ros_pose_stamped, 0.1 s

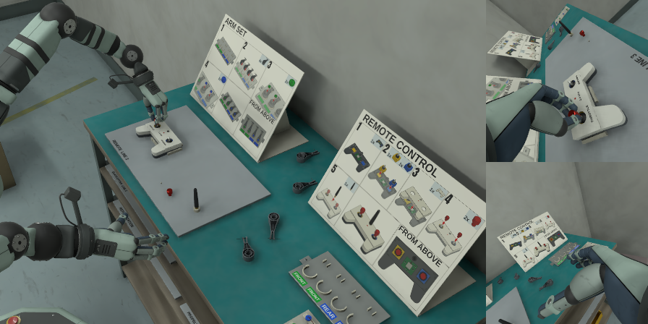R 511 -127 263, 41 82 -40, 86 -50 -13, 81, tips 13 -10 103, 18 89 104, 3 90 105, -11 90 102. L 436 501 63, -1 0 -100, -77 64 1, 6, tips 16 -30 103, 21 -48 105, 5 -48 104, -8 -36 47. Base. Camera 715 -875 1099, -1 75 -66, 100 1 0
right_pose: {position: {x: 0.5106, y: -0.1274, z: 0.2633}, orientation: {x: -0.743, y: -0.387, z: -0.443, w: 0.319}}
right_gripper: {position: 0.0806}
right_thumb: {thumb_x: 0.0125, thumb_y: -0.0103, thumb_z: 0.1033}
right_index: {index_x: 0.0178, index_y: 0.0890, index_z: 0.1043}
right_middle: {middle_x: 0.0033, middle_y: 0.0896, middle_z: 0.1053}
right_ring: {ring_x: -0.0106, ring_y: 0.0899, ring_z: 0.1022}
left_pose: {position: {x: 0.4356, y: 0.5012, z: 0.0629}, orientation: {x: 0.424, y: -0.906, z: -0.002, w: 0.002}}
left_gripper: {position: 0.0059}
left_thumb: {thumb_x: 0.0159, thumb_y: -0.0298, thumb_z: 0.1035}
left_index: {index_x: 0.0208, index_y: -0.0482, index_z: 0.1050}
left_middle: {middle_x: 0.0047, middle_y: -0.0483, middle_z: 0.1043}
left_ring: {ring_x: -0.0082, ring_y: -0.0357, ring_z: 0.0465}
base: {forward: 0.0000, left: 0.0000, turn_left: 0.000}

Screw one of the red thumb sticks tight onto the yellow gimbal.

right_pose: {position: {x: 0.5106, y: -0.1279, z: 0.2633}, orientation: {x: -0.743, y: -0.386, z: -0.444, w: 0.319}}
left_pose: {position: {x: 0.4357, y: 0.5010, z: 0.0630}, orientation: {x: 0.419, y: -0.908, z: -0.001, w: -0.002}}
left_gripper: {position: 0.0000}
left_thumb: {thumb_x: 0.0088, thumb_y: -0.0509, thumb_z: 0.0944}
left_index: {index_x: 0.0178, index_y: -0.0356, index_z: 0.0998}
left_middle: {middle_x: 0.0046, middle_y: -0.0391, middle_z: 0.0992}
left_ring: {ring_x: -0.0082, ring_y: -0.0356, ring_z: 0.0467}
